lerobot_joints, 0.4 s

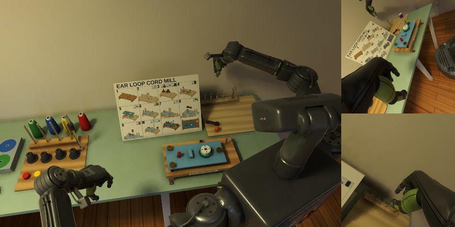R joints 94 40 -83 76 57 -77 57, 657 -277 1017, 6 -2 -100, 94 -34 6, 7, tips 15 31 125, 15 62 125, 7 44 74, -10 40 66, -21 39 59. L joints 77 99 -69 102 127 -81 -62, 332 432 996, -1 -1 -100, -40 92 0, 25, tips 15 -19 125, 15 -74 125, 7 -44 74, -10 -40 66, -21 -39 60. Torso joints 379. Base. Camera -144 405 1770, 63 -32 -71, -48 -88 -3
{"right_j1.pos": 93.6, "right_j2.pos": 39.7, "right_j3.pos": -82.6, "right_j4.pos": 75.5, "right_j5.pos": 56.9, "right_j6.pos": -76.7, "right_j7.pos": 57.0, "right_grip.pos": 7, "right_thumb_x.pos": 15.2, "right_thumb_y.pos": 31.0, "right_thumb_z.pos": 124.6, "right_index_x.pos": 15.5, "right_index_y.pos": 62.0, "right_index_z.pos": 125.5, "right_middle_x.pos": 6.5, "right_middle_y.pos": 43.6, "right_middle_z.pos": 74.5, "right_ring_x.pos": -9.6, "right_ring_y.pos": 40.4, "right_ring_z.pos": 65.7, "right_little_x.pos": -21.4, "right_little_y.pos": 39.2, "right_little_z.pos": 59.5, "left_j1.pos": 77.3, "left_j2.pos": 98.7, "left_j3.pos": -68.9, "left_j4.pos": 102.4, "left_j5.pos": 126.6, "left_j6.pos": -80.5, "left_j7.pos": -62.2, "left_grip.pos": 26, "left_thumb_x.pos": 15.1, "left_thumb_y.pos": -18.9, "left_thumb_z.pos": 124.6, "left_index_x.pos": 15.2, "left_index_y.pos": -74.1, "left_index_z.pos": 125.2, "left_middle_x.pos": 6.6, "left_middle_y.pos": -44.0, "left_middle_z.pos": 74.2, "left_ring_x.pos": -10.0, "left_ring_y.pos": -40.5, "left_ring_z.pos": 65.9, "left_little_x.pos": -21.1, "left_little_y.pos": -39.2, "left_little_z.pos": 59.8, "t1.pos": 378.7, "forward.pos": 0.0, "left.pos": 0.0, "turn_left.pos": 0.0}

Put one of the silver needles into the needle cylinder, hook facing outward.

{"right_j1.pos": 87.0, "right_j2.pos": 40.8, "right_j3.pos": -84.5, "right_j4.pos": 68.8, "right_j5.pos": 53.7, "right_j6.pos": -66.4, "right_j7.pos": 55.6, "right_grip.pos": 7, "right_thumb_x.pos": 15.1, "right_thumb_y.pos": 31.2, "right_thumb_z.pos": 124.7, "right_index_x.pos": 14.9, "right_index_y.pos": 62.1, "right_index_z.pos": 125.6, "right_middle_x.pos": 6.5, "right_middle_y.pos": 43.5, "right_middle_z.pos": 74.8, "right_ring_x.pos": -9.7, "right_ring_y.pos": 40.5, "right_ring_z.pos": 65.4, "right_little_x.pos": -21.2, "right_little_y.pos": 39.4, "right_little_z.pos": 59.2, "left_j1.pos": 77.0, "left_j2.pos": 98.8, "left_j3.pos": -69.2, "left_j4.pos": 102.4, "left_j5.pos": 126.6, "left_j6.pos": -80.1, "left_j7.pos": -62.6, "left_grip.pos": 26, "left_thumb_x.pos": 15.4, "left_thumb_y.pos": -19.3, "left_thumb_z.pos": 124.2, "left_index_x.pos": 15.2, "left_index_y.pos": -74.1, "left_index_z.pos": 125.1, "left_middle_x.pos": 6.6, "left_middle_y.pos": -44.0, "left_middle_z.pos": 74.3, "left_ring_x.pos": -10.1, "left_ring_y.pos": -40.4, "left_ring_z.pos": 65.1, "left_little_x.pos": -21.6, "left_little_y.pos": -39.1, "left_little_z.pos": 59.4, "t1.pos": 381.4, "forward.pos": 0.0, "left.pos": 0.1, "turn_left.pos": 0.0}
